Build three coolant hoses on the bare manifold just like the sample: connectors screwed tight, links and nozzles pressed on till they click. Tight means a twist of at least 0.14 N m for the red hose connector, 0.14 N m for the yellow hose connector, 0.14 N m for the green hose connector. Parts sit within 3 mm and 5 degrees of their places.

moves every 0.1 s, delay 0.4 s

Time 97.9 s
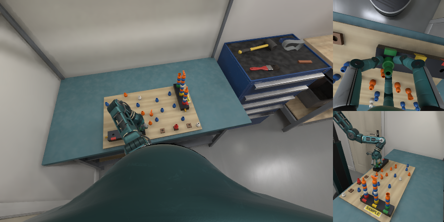C559 R459703340500600500401500511027t500477652i519511652m482510652e476633287

hold
Rm499501500
hold
R500499500
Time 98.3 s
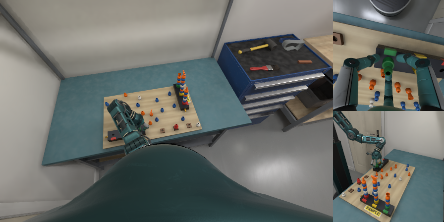C559 R459703340500600500401500511049t500467652i528516652m472516652e477633287

R500498500500497500500
R501497500500491500500
R501493499500486500500
R501487499500484499500
R501478501500483500500
R502468502501482500500
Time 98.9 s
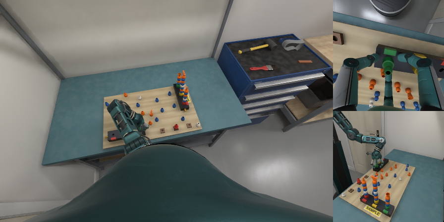C559 R459702340500600500400500508051t500466653i529517652m471517652e477634286

R510465503501481500500
R523470503500481500500
R537478504499482500500
R546486506499483499500
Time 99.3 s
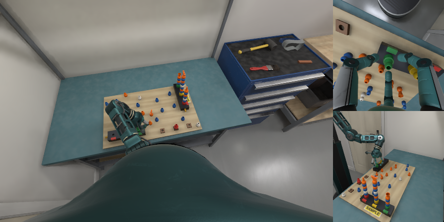C559 R459695340500600500401500485051t500466653i529517652m471517652e479637282

R550495506500484499500
R550503506500485500500
R550510505500486500500
R549513505500486500500
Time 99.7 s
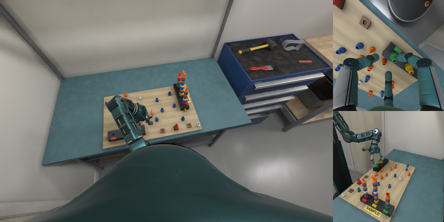C559 R470684341499600500409499459051t500466653i529517652m471517652e486640277

R549515503501487499500
R549515503501487499500
R547514502501488500500
R542512502501490500500
